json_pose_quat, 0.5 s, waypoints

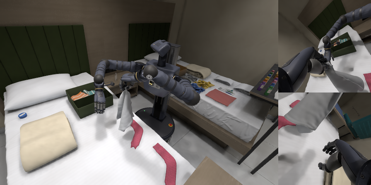R 622 -144 778, 20 -5 -98, 47 88 6, 44, tips 15 17 124, 21 76 126, 4 76 126, -12 77 122, -28 79 109. L 541 22 1002, 4 -28 -96, -14 95 -28, 0, tips 17 -38 125, 22 -53 126, 4 -49 125, -13 -47 121, -28 -49 109. Base. Camera 1055 478 1437, -68 -47 -56, -60 79 7
{"right": {"position": [0.622, -0.144, 0.778], "rotation": [0.106, 0.243, 0.964, 0.002], "gripper": 0.044, "thumb": [0.015, 0.017, 0.124], "index": [0.021, 0.076, 0.126], "middle": [0.004, 0.076, 0.126], "ring": [-0.012, 0.077, 0.122], "little": [-0.028, 0.079, 0.109]}, "left": {"position": [0.541, 0.022, 1.002], "rotation": [0.010, -0.070, 0.987, -0.142], "gripper": 0.000, "thumb": [0.017, -0.038, 0.125], "index": [0.022, -0.053, 0.126], "middle": [0.004, -0.049, 0.125], "ring": [-0.013, -0.047, 0.121], "little": [-0.028, -0.049, 0.109]}, "base": [0.000, 0.000, 0.000]}

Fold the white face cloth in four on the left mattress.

{"right": {"position": [0.623, -0.143, 0.778], "rotation": [0.105, 0.239, 0.965, 0.003], "middle": [0.004, 0.076, 0.125], "ring": [-0.012, 0.078, 0.122]}, "left": {"position": [0.539, 0.022, 1.002], "rotation": [0.009, -0.064, 0.988, -0.141], "thumb": [0.021, -0.080, 0.100], "index": [0.018, -0.024, 0.112], "middle": [0.005, -0.038, 0.118], "ring": [-0.012, -0.047, 0.122]}}
